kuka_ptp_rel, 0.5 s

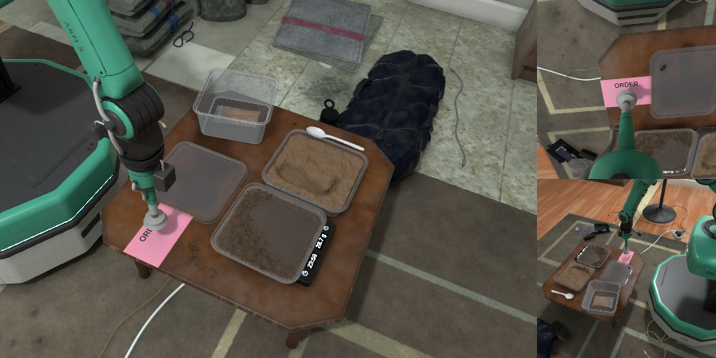R joints 8 47 33 76 1 24 -8, 489 -59 298, 0 1 -100, 1 100 1, 40. Torso joints 299. Camera 817 -417 986, -20 61 -77, 91 40 8

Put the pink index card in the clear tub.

PTP_REL {A1 0.14, A2 1.18, A3 0.08, A4 -0.83, A5 -0.04, A6 -0.43, A7 -0.10}
